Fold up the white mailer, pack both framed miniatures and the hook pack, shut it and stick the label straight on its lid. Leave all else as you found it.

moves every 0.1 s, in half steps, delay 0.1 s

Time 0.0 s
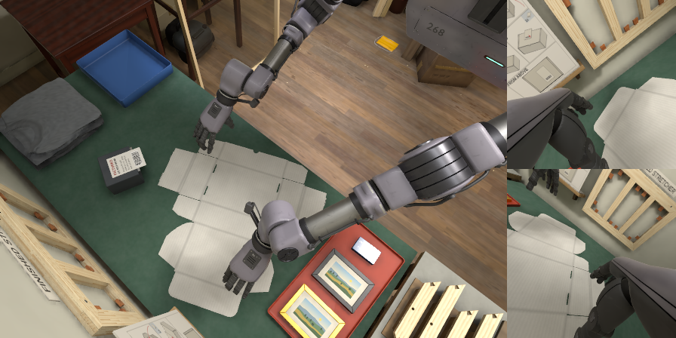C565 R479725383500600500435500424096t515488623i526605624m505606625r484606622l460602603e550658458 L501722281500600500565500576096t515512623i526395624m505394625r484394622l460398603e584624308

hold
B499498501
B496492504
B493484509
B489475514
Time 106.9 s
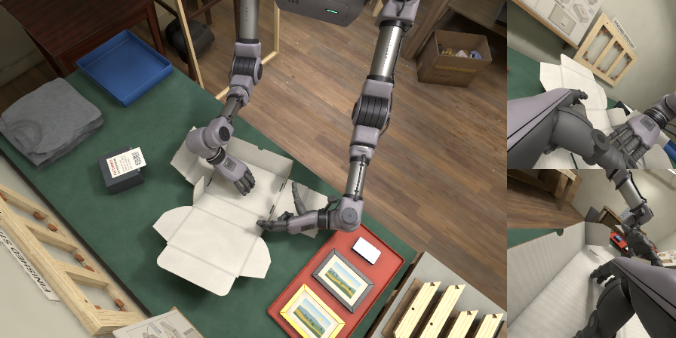C565 R493758362502600498592498461096t515491623i526606624m505606625r484606622l461601604e500712443 L526741331430529565569503572096t552532608i529370610m505375622r489467567l474469562e592692387

L516502539508498514500m500509503
L519502553508496516500m500506501
L520504555509494513500
Rt499502501m500495502 L518508556508492511500m500506501
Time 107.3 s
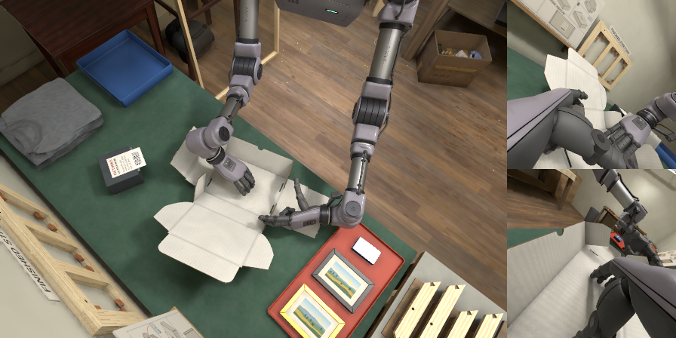C565 R493758362502600498592498462096t515491623i526606624m505606626r484606622l461601604e500712443 L528739337426521564567508574096t552532608i529370610m505375621r489467567l474469562e599707400

L518510556508490511500m500509503
L518514554509488509500m500510504
Rt499502500 L516518555510486506500m500510505
L509522554508480502500m500508505
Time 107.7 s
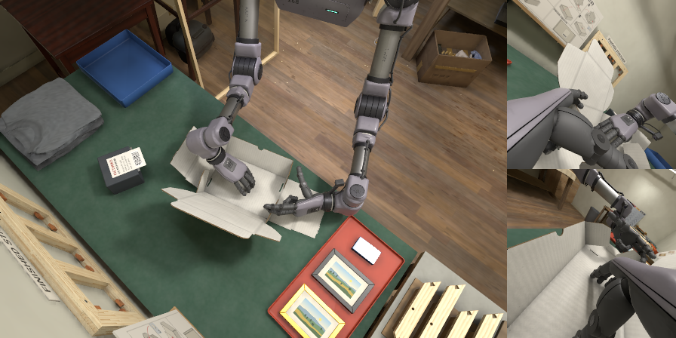C565 R493758362501600498592498461096t515491623i526606624m505606625r484606622l461601604e500712443 L530739346421514559561511579096t552532608i529370610m505379622r489467567l474469562e606718415

L503524553505474502500m500504504
L493520538504468500500m500498501
L487514523504468500500m500492497
Rt500502501 L490508512504478500500m500489494
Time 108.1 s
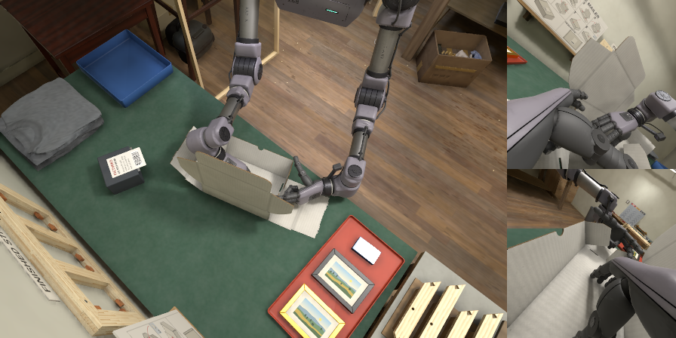C565 R493758362501600498592498461096t515491623i526606624m505606625r484606622l461601604e500712443 L529742354411512543545512589096t552532608i529370610m505380625r489467567l474469562e608725432

Lm500493494
Rm500495503 Lm500494494
Lm500497496
Rt500501500 Lm500502500
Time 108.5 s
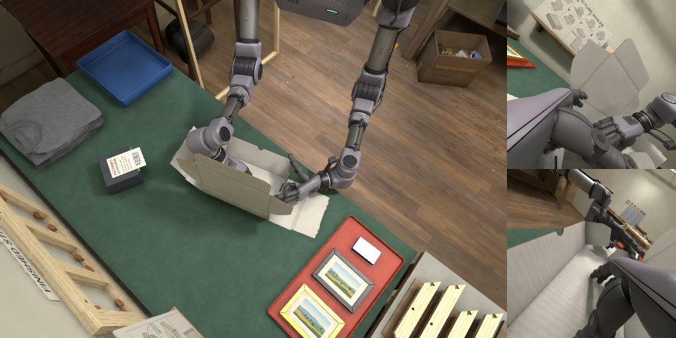C565 R493758362501600498592498461096t515491623i526606624m505606625r484606622l461601604e500712443 L528742354408512537539512591096t552532608i529370610m505372619r489467567l474469562e608726435

Lm500508505
Rm500496504 Lm500507506
Lm500506505
Rt501501500 Lm500506505
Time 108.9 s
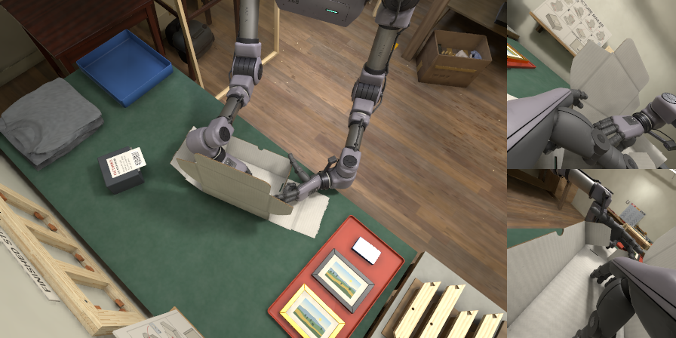C565 R493758362501600498592498461096t515491623i526606624m505606625r484606622l461601604e500712443 L528742354408512537539512591096t552532608i529370610m505377621r489467567l474469562e608726434

Lm500504503
Lm500501501
Lm500498498
Rm500496502 Lm500494495
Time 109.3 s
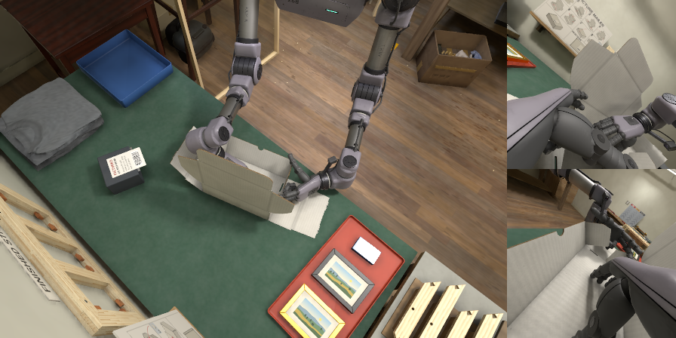C565 R493758362502600497592497462096t515491623i526606624m505607626r484606622l461601604e500712443 L528742354408512537539512591096t552532608i529370610m505379625r489467567l474469562e607726434

Rt501502501 Lm500494495
Lm500494494
Lt488497506m500495496
Rt501501500m500496502 Lt484487512m500499500
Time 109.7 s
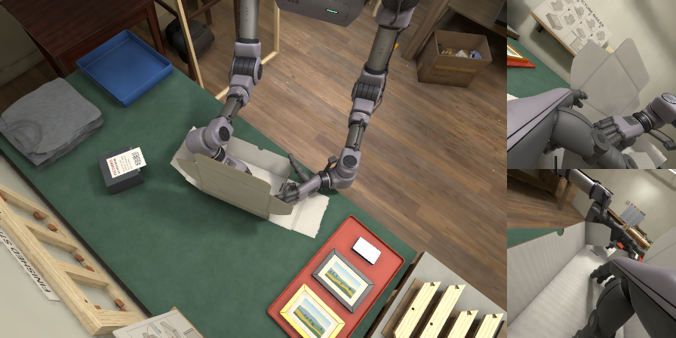C565 R493758362501600497592498462096t515491623i526606624m505606625r484606622l461601604e500712443 L528742354408512537539512591096t549532609i529370610m505373618r489467567l474469562e608726435

Lt484480513m500500502
Lt484479510m500500502
Lt486465508m500506504
Lt486463505m500510505
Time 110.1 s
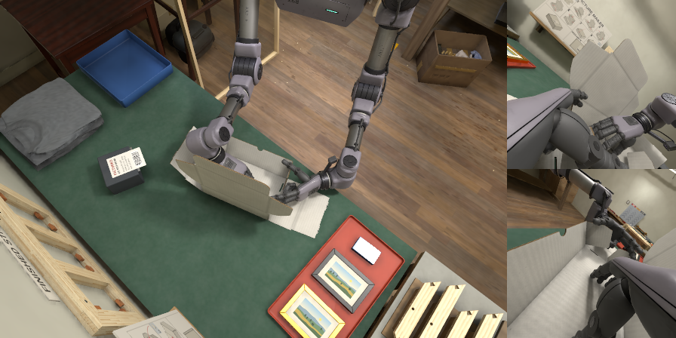C565 R493758362501600498592498462096t515491623i526606624m505606625r484606622l461601604e500712443 L528742354408512537539512591096t532504624i529370610m505373620r489467567l474469562e608726434

Lt487465501m500513506
Lt489467496m500511505
Lt491468492m500506502
L504510507t493470489m500498499
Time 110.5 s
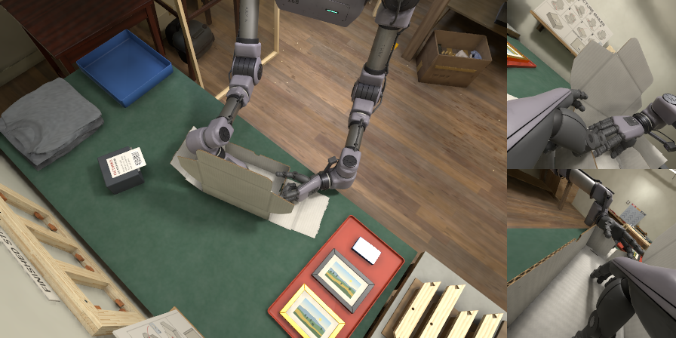C565 R493758362501600498592498462096t516491623i526606624m505606625r484606622l461601604e500712443 L528742354408512538539511592070t521462624i529370610m505384625r489467567l474469562e607726434

Lt494476490m500491495
hold
Rm500496503 Lt498525509m500496498
Lt503538514m500498500
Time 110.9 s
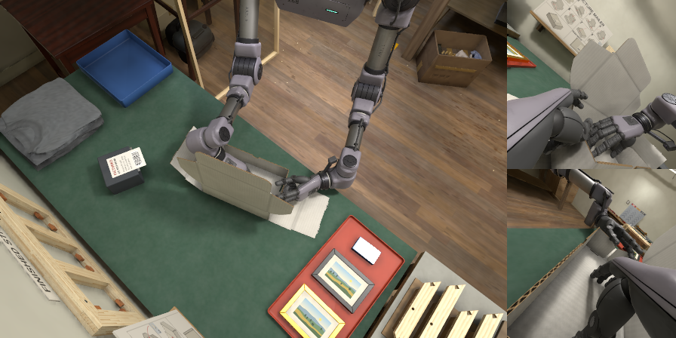C565 R493758362501600498592498462096t515491623i526606624m505606625r484606622l461601604e500712443 L528742354408512537539511591047t515435614i529370610m505376621r489467567l474469562e607726435

Lt507537512m500500501
Lt508530504m500501502
Lt500515500m500504502
Lt487511499m500506502
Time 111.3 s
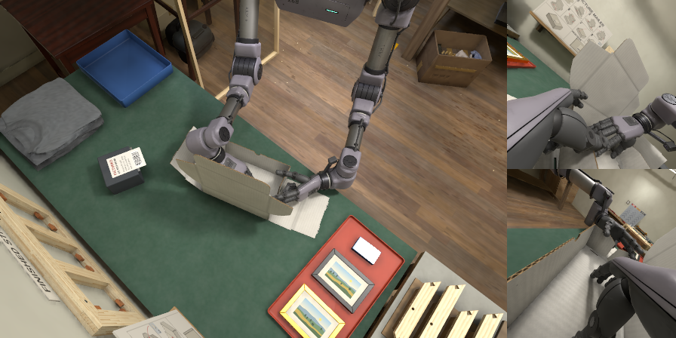C565 R493758362501600498592498462096t515491623i526606624m505606625r484606622l461601604e500712443 L528742354408512537539512591090t526478627i529370610m505375622r489467567l474469562e607726434

hold
Lt491480497m500499499
Lt496471495m500496498
Lt498471493m500495497
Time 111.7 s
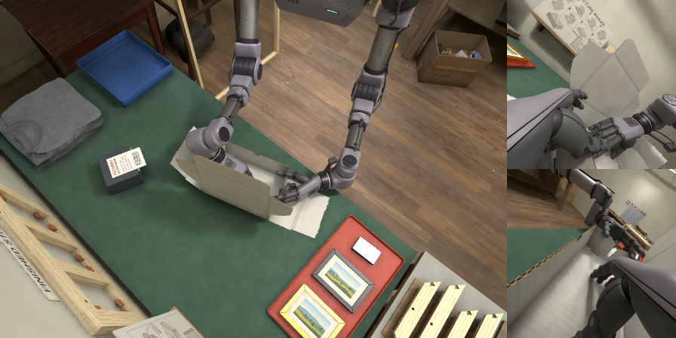C565 R493758362501600498592498462096t516491623i526606624m505606625r484606622l461601604e500712443 L528742354408512538539511591073t518462625i529370610m505376622r489467567l474469562e607726434

Lt502474490
Lt502487494m500499500
Lt499503501m500502502
Lt495525508m500504503
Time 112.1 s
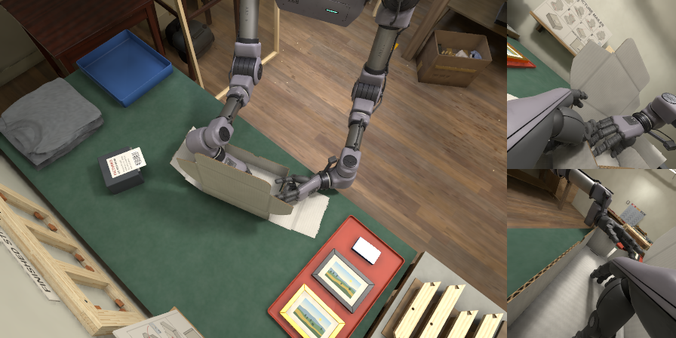C565 R493758362501600498592498462096t515491623i526606624m505606625r484606622l461601604e500712443 L528742354408512537539512591054t520441617i529370610m505374621r489467567l474469562e608726435

Lt494527508m500507504
Lt494526506m500507503
Lt494522503
Lt494517501m500502500
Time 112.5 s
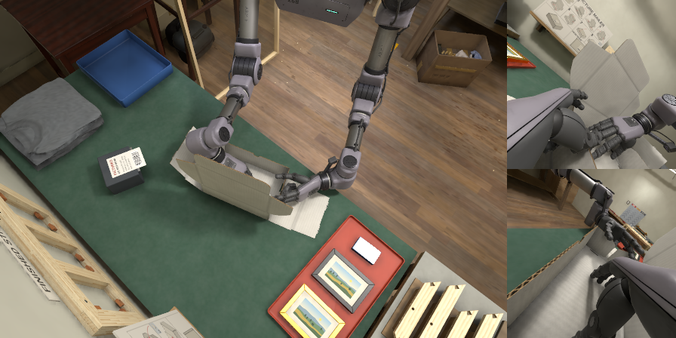C565 R493758362501600498592498462096t516491623i526606624m505606625r484606622l461601604e500712443 L528742353408512538539511592074t518464625i529370610m505380624r489467567l474469562e607725434

Lt495507499m500498497
hold
hold
hold
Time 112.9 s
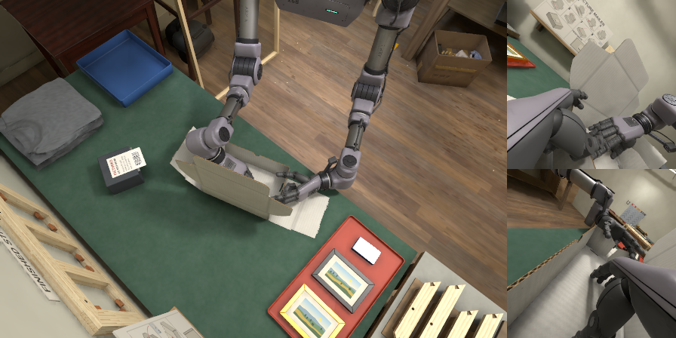C565 R493758362501600498593498462096t516491623i526606624m505606625r484606622l461601604e500712443 L528742354408512538539511592079t519469624i529370610m505378621r489467567l474469562e607725434

hold
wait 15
R501520511t500510503i499495501m500496502r500498500l501498501 L505516509
R499504512507506505500t499513502i499491501m500493501r500494500l501495503 L505518509
R496466514503508496500t500515501i499489501m500489500r501492500l501493503 Lm500499501
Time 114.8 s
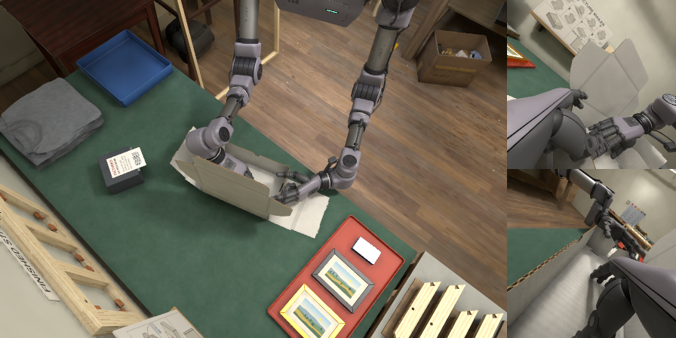C565 R493758362501600498592499462096t515493624i526602625m505608625r484604622l461599605e500712443 L528742353408512538539511592080t519469624i529370610m505378621r489467567l474469562e607726434

R491424516494510485500t500512500i499490500m500487500r501490500l502493503 Lm500501503
R482396517490510476500t500508500i499490500m500491500r501490500l502493503 Lm500504504
R476392519487506471500t500503500i499490500m500491500r501490500l502492502 Lm500504504
R472400520485500467500t500504500i500495500m500490500r501490500l502492501
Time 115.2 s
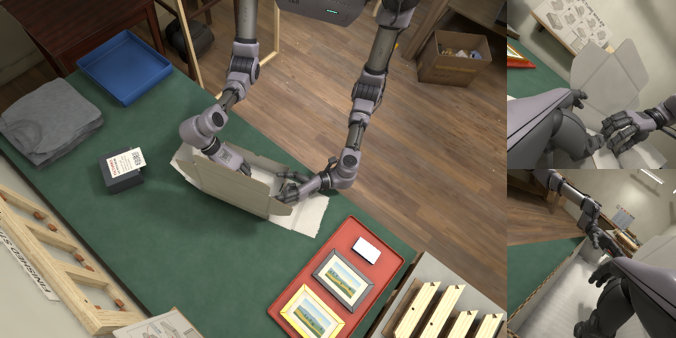C565 R491742364513599493589486456067t515509625i524588625m505593626r485592622l463590609e493715447 L528742354408512537539511592079t520468624i529370610m505378623r489467567l474469562e607726434

R467408522484498466500i500495500m500495500r500495500l501496500 Lm500500499r500500499
R452418528485498467500m500495500r500495500l500498500
R435430535486498469500t500505500i500496500m500498500l500499500
R416458542487498475500t501520497i499490499m500494499
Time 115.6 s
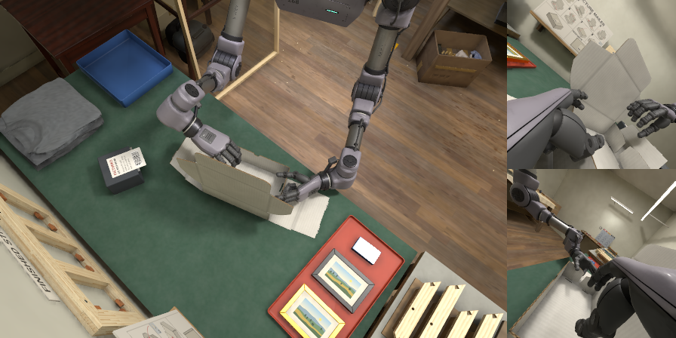C565 R485725367531594484584465459057t515511625i524583626m505585626r486584622l464583609e479715452 L528742353408512538539511592079t520468624i529370610m505378623r489467567l474469562e607726434

R404484549488500482500t500499500i500500499m500498500
R399500554491502487500i500503500
R401506553492504489500
R402510550493504490500
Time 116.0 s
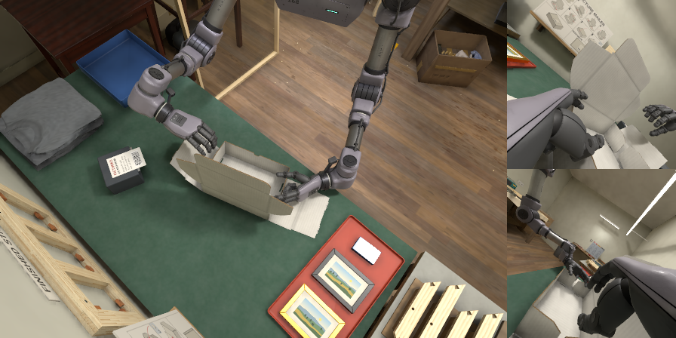C565 R466719376543587476579450463050t515516624i523580625m505582625r486582622l465582610e456710465 L528742354408512538539511592079t520468624i529370610m505378623r489467566l474469562e607725434

R402516550493502490500
R410534548493502490500
R420554545492502493500
R438574542493504495500 Lm500498499r500500501
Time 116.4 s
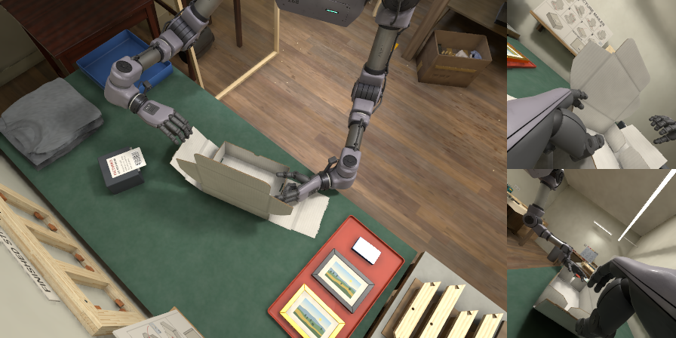C565 R444724386550581469573442465055t515512625i524582625m505582626r486582622l465582610e441702476 L528742354408512538539511592079t520468624i529370610m505378623r489467566l474469562e607725434

R453580534494504494500 Lm500497498
R472558524 Lm500497498
R490524510 Lr500500501
hold
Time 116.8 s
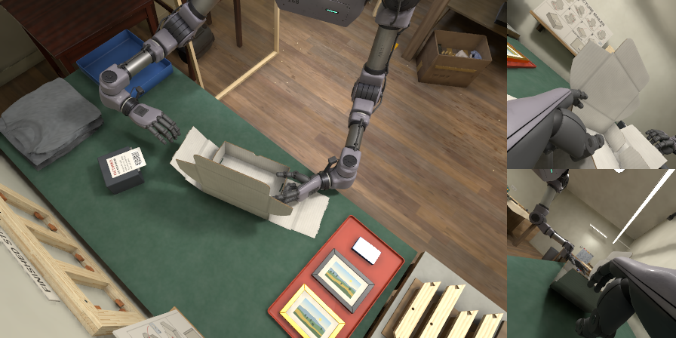C565 R435736391552578465570438466055t515512625i524582625m505582626r486582622l465582610e440701475 L528742354408512538539511592080t520468624i529370610m505375621r489467567l474469562e607725434

Lm500502501
hold
R501502502500500500500
hold
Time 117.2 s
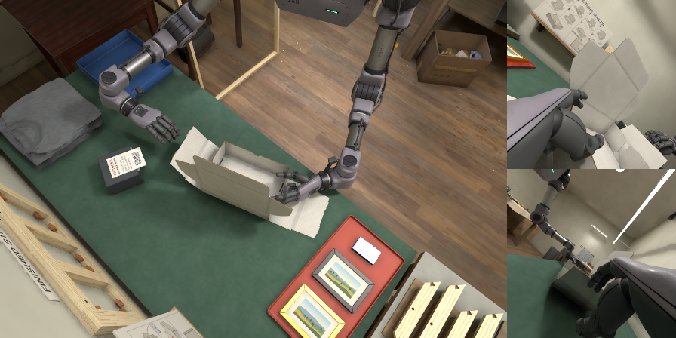C565 R435737391551579465571438465055t515512625i524582625m505582626r486582622l465582610e440701475 L528742354408512537539511592080t520468624i529370610m505375621r489468568l474469562e607726434

hold
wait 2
R503502505
R502502508
hold
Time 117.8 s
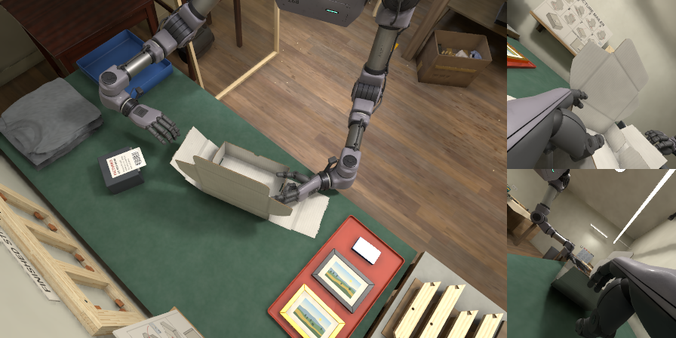C565 R435737391551578465571438466055t515512625i524582625m505582626r486582622l465582610e440701476 L528742354408512537539511591080t520468624i529370610m505376621r489468568l474469562e607726434

hold
hold
R524522494
R548536484
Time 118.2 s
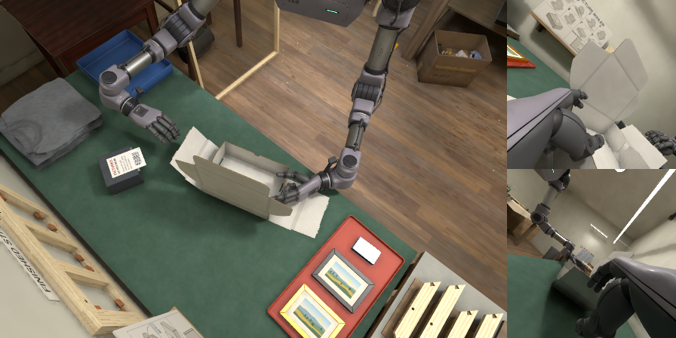C565 R435737391551578465571438465055t515512625i524582625m505582626r486582622l465582610e440701476 L528742354408512537539511591080t520468624i529370610m505376621r489468568l474469562e607725434

R559518480 Lm500501501r500500499
R553482481 Lm500502502
R556460477504496503500
R568456470509492504500 Lm500503502
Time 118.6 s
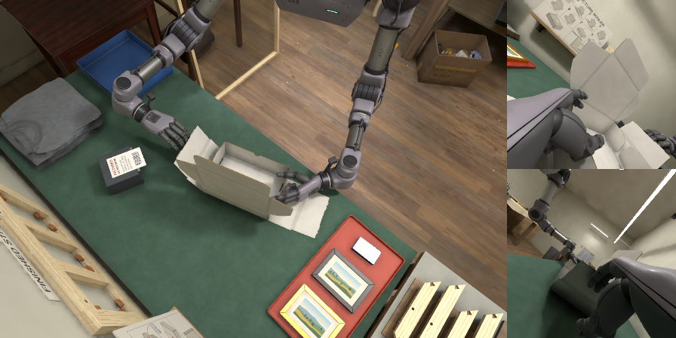C565 R448737386551579467572439466055t515512625i524582625m505582626r486582622l465582610e446706476 L528742354408512538539511591080t520468624i529370610m505376622r489467567l474469562e607725434

R575462467511490503500 Lm500503501
R570472470508490502500
R566486471506490499500
R568496470505492497500
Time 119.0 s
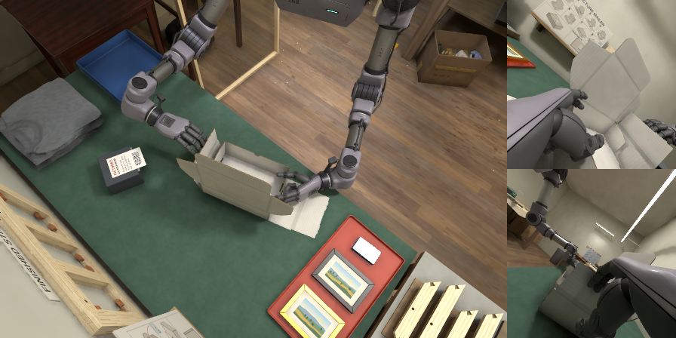C565 R463730379552582475575443467055t515512625i524582625m505582626r486582622l465582610e454710468 L528742354408512538539511592079t520468624i529370610m505379623r489468567l474469562e607725434

R567506473504496500500 Lm500498499
R563512478 Lm500496498
R539510488502500504500 Lm500494497
R519506497501500502500 Lm500495497r500500501
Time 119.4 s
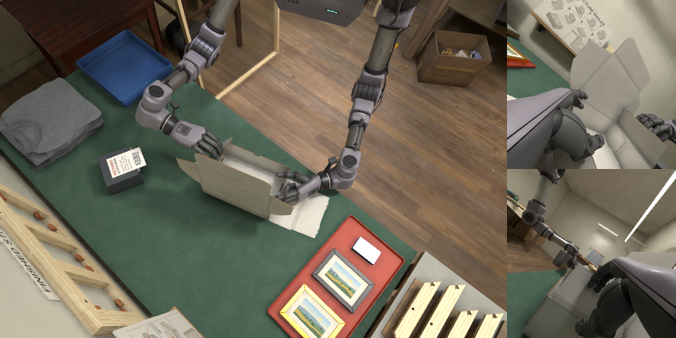C565 R474732374552583478576444467054t515512625i524580625m505581625r486582622l465582610e463713463 L528742354408512538539511591080t520468624i529370610m505375621r489468567l474469562e607725434

Ri500502500
Rm500501500 Lm500500499
hold
Ri500503501
